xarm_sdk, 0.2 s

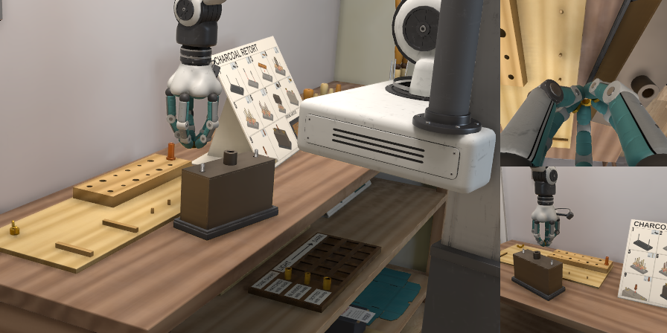R 533 42 156, 0 0 -100, -83 56 0, 13, tips 0 -9 145, 11 -3 147, 10 13 147, -10 14 146, -11 -4 148. Base. Camera -531 1188 580, 60 -75 -29, -77 -64 6
arm.set_servo_cartesian([533.4, 41.7, 156.2, 180.0, 0.2, -124.0])
arm.set_gripper_position(69)
arm.move_thumb(0.0, -8.9, 144.8)
arm.move_index(10.7, -3.2, 146.7)
arm.move_middle(10.5, 13.0, 146.7)
arm.move_ring(-10.1, 14.4, 146.1)
arm.move_little(-10.5, -3.7, 147.7)
base.move(0.0, 0.0, 0.0)

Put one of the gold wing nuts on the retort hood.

arm.set_servo_cartesian([506.5, -2.5, 174.9, 180.2, -0.4, -119.3])
arm.set_gripper_position(1)
arm.move_thumb(0.0, 1.0, 138.4)
arm.move_index(-7.3, 0.6, 135.1)
arm.move_middle(-2.3, -1.6, 135.8)
arm.move_ring(1.3, 0.9, 136.1)
arm.move_little(10.4, 5.2, 133.7)
base.move(0.0, -0.1, 0.0)
